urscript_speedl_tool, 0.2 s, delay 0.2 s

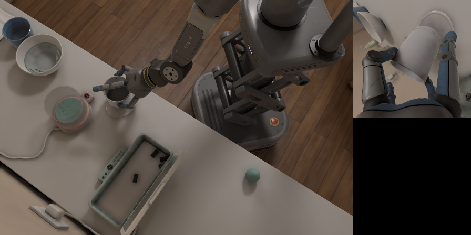R -167 843 390, -74 67 3, 16 21 -96, 71, tips 0 -46 123, 82 0 119, 0 39 123, -82 0 119. Camera 950, 0 94 34, 100 0 0

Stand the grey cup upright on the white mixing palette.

speedl(in_tool([0.013, -0.008, 0.014, -0.12, 0.13, 0.41]), a=5)
rq_move(140)
set_thumb([0.000, 0.000, 0.000])
set_index([0.000, 0.000, 0.000])
set_middle([0.000, 0.000, 0.000])
set_ring([0.000, 0.000, 0.000])
